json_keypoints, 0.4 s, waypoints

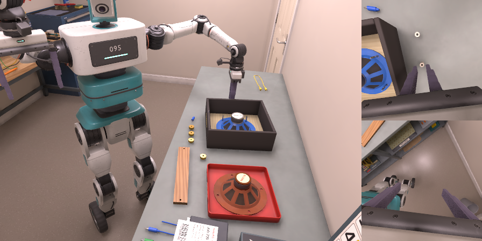R 298 -325 360, 0 0 -100, 0 -100 0, 128. L 308 553 68, 0 0 -100, -78 63 0, 26. Base. Camera 1122 -373 717, -67 49 -55, 58 82 2
{"right": {"points": [297.5, -325.2, 480.4, 297.7, -251.2, 360.5, 297.4, -399.2, 360.4]}, "left": {"points": [307.6, 552.9, 188.0, 290.1, 567.2, 67.9, 326.2, 538.2, 68.1]}, "base": [0.0, 0.0, 0.000]}

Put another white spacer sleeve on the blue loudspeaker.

{"right": {"points": [297.3, -325.4, 480.5, 297.4, -251.4, 360.5, 297.2, -399.4, 360.5]}, "left": {"points": [307.6, 553.0, 142.0, 289.8, 567.2, 21.9, 326.0, 538.5, 22.1]}}
